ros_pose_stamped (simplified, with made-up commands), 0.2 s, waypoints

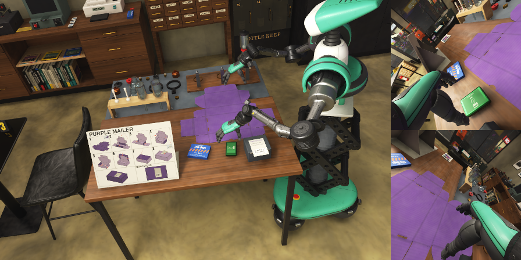R 510 -64 977, 0 0 -100, 96 27 0, 96, tips 15 -12 123, 21 106 124, 4 106 125, -13 107 122, -28 104 102. L 445 320 901, 1 4 -100, -99 -17 -2, 87, tips 15 6 124, 21 -96 125, 4 -97 125, -12 -97 122, -28 -97 106. Base. Camera 82 1451 2069, 32 -66 -67, -94 -33 -12
right_pose: {position: {x: 0.5100, y: -0.0641, z: 0.9768}, orientation: {x: 0.603, y: 0.798, z: -0.001, w: 0.001}}
right_gripper: {position: 0.0960}
right_thumb: {thumb_x: 0.0151, thumb_y: -0.0121, thumb_z: 0.1231}
right_index: {index_x: 0.0211, index_y: 0.1057, index_z: 0.1242}
right_middle: {middle_x: 0.0040, middle_y: 0.1063, middle_z: 0.1253}
right_ring: {ring_x: -0.0125, ring_y: 0.1067, ring_z: 0.1216}
right_little: {little_x: -0.0282, little_y: 0.1044, little_z: 0.1022}
left_pose: {position: {x: 0.4454, y: 0.3197, z: 0.9005}, orientation: {x: -0.764, y: 0.645, z: 0.009, w: 0.020}}
left_gripper: {position: 0.0874}
left_thumb: {thumb_x: 0.0148, thumb_y: 0.0060, thumb_z: 0.1242}
left_index: {index_x: 0.0209, index_y: -0.0961, index_z: 0.1254}
left_middle: {middle_x: 0.0041, middle_y: -0.0966, middle_z: 0.1255}
left_ring: {ring_x: -0.0123, ring_y: -0.0972, ring_z: 0.1218}
left_little: {little_x: -0.0280, little_y: -0.0973, little_z: 0.1058}
base: {forward: 0.0000, left: 0.0000, turn_left: 0.000}

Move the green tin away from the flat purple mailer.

right_pose: {position: {x: 0.5101, y: -0.0641, z: 0.9768}, orientation: {x: 0.603, y: 0.798, z: -0.001, w: 0.001}}
right_thumb: {thumb_x: 0.0149, thumb_y: -0.0120, thumb_z: 0.1231}
right_ring: {ring_x: -0.0126, ring_y: 0.1067, ring_z: 0.1216}
right_little: {little_x: -0.0282, little_y: 0.1043, little_z: 0.1022}
left_pose: {position: {x: 0.4444, y: 0.3190, z: 0.8932}, orientation: {x: -0.761, y: 0.649, z: 0.009, w: 0.020}}
left_gripper: {position: 0.0828}
left_thumb: {thumb_x: 0.0148, thumb_y: 0.0020, thumb_z: 0.1262}
left_index: {index_x: 0.0209, index_y: -0.0921, index_z: 0.1264}
left_middle: {middle_x: 0.0041, middle_y: -0.0936, middle_z: 0.1255}
left_ring: {ring_x: -0.0124, ring_y: -0.0972, ring_z: 0.1217}
left_little: {little_x: -0.0281, little_y: -0.0980, little_z: 0.1060}
